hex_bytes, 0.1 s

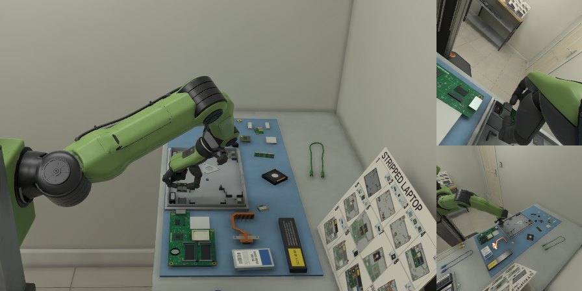R -73 913 1348, -5 99 9, -100 -4 -3, 13, tips 17 27 107, 18 66 108, 7 44 65, -10 42 57. Base. Camera 978, 2 49 87, 100 -4 0

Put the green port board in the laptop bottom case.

8077FD84D800800800FFF800800800800800800800800800800800800800800800
